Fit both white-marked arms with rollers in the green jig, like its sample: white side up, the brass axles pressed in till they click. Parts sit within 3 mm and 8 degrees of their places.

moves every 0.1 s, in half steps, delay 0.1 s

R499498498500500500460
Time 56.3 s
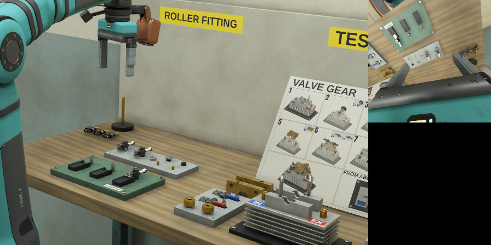C515 R460577644500600500435500576110

R502510506500496500460
R507528520500492500460
R515558538500486500460
R521584554500482500470
R523606560500478500500
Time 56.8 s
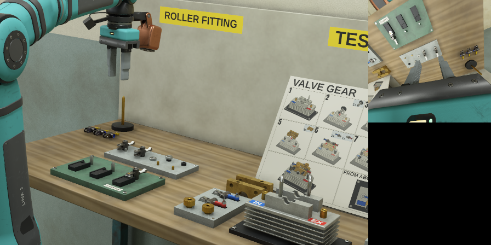C515 R462585650500600499430500571034

R521616558502478499500
R518618546502480499500
R514620537502484499500
R510610525503488500500
R505598514503492500500
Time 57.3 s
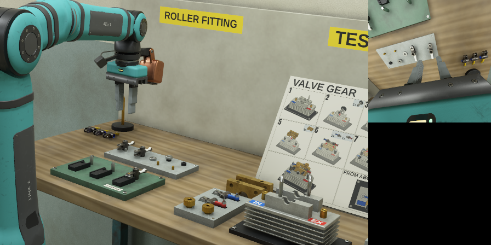C515 R466612661500600499420500560034

R502570503
R499546498
R500524500500500500500
R499510498
R500504497
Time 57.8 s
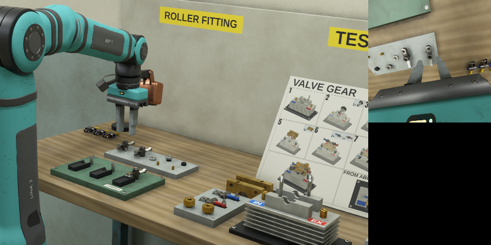C515 R467623662500600500419500559034

R500500497
hold
R499498498
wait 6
R499496496
hold
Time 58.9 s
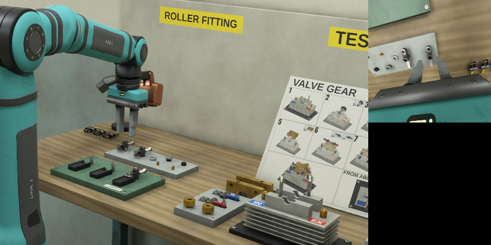C515 R467624662500600500419500559034

hold
hold
R499500498500500500494
R499514498
R500528500500498500500
R500534500
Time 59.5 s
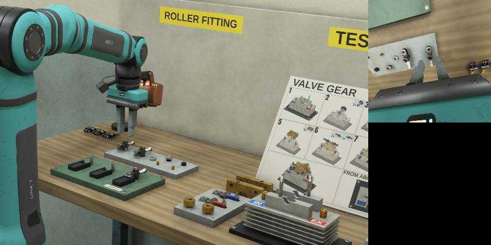C515 R467626662500600500419500559028

R499528498
R499518498
R498510497
hold
R499500498
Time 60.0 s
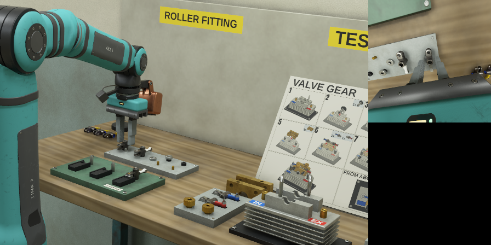C515 R466631662500600500419500558028

hold
R500498497500500500472
hold
hold
hold
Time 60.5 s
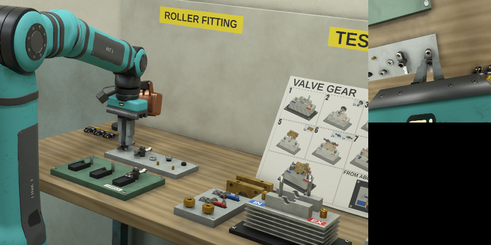C515 R466631662500600500419500558015

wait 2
R499474498
R497452492
R483442465
R466452434
R450468405500502500500
R443484391
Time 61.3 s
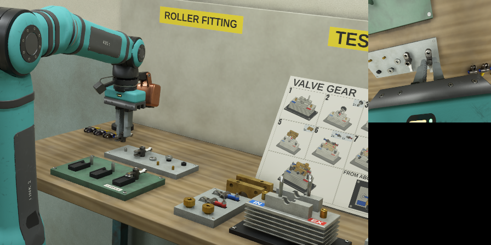C515 R463622655500600500419500558015

R441496385500502500500
R442500387500502500500
R450498401
R460498423
R473502451
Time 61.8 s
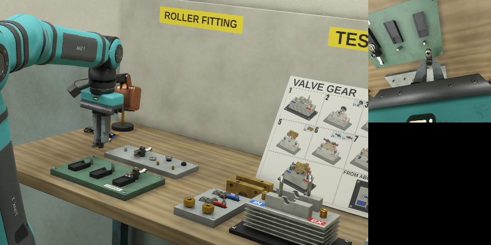C515 R450621630500600500420500560015

R486506473
R494506487
R497504495
hold
hold
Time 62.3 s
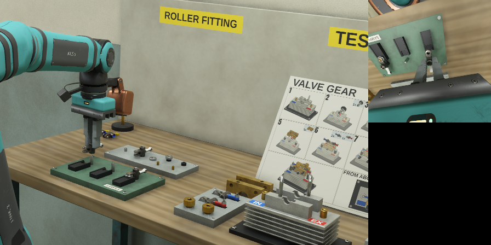C515 R448622626500600500420500560015

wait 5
R500502500
R498506501
R498514501
R497518500
R499524498
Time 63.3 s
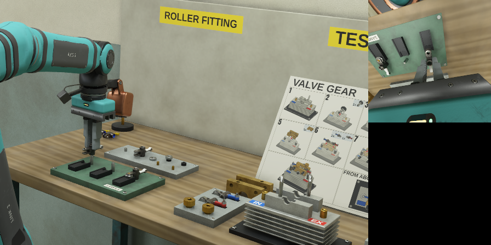C515 R448624627500600500420500560015

R499528498
R499526498
R499520498
R499510498
hold
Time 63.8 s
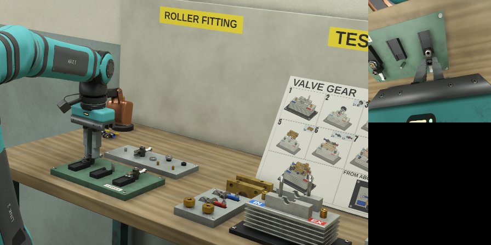C515 R448630626500600500420500560015

hold
R499500498500500500513
hold
hold
hold
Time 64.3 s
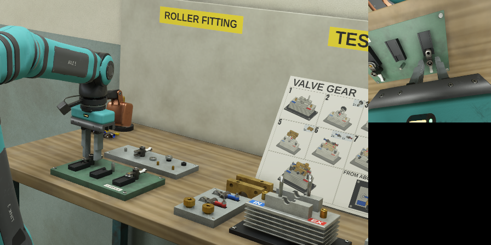C515 R448630626500600500420500560028

R500494500
R505478504
R515462511
R544464535
R574480556500498500500
R596494574
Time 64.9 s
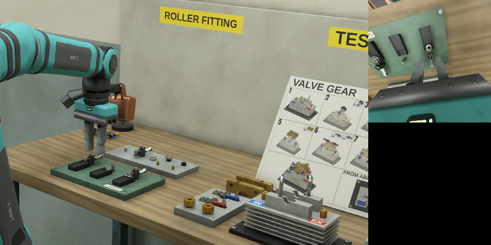C515 R452625630500600500420500560028

R601500578
R598500573
R588500565500498497500
R566498549
R545498532
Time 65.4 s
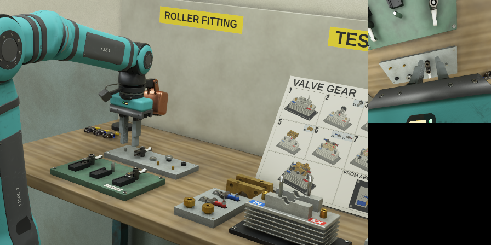C515 R474625646500600500419500558028

R524498517
R513498508
R505498504
R503498500
hold
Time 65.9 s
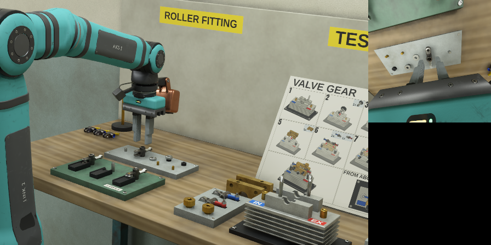C515 R479625650500600500419500558028

hold
hold
R499510498500502500500
R499522498500504500500
R499528498
R499522498
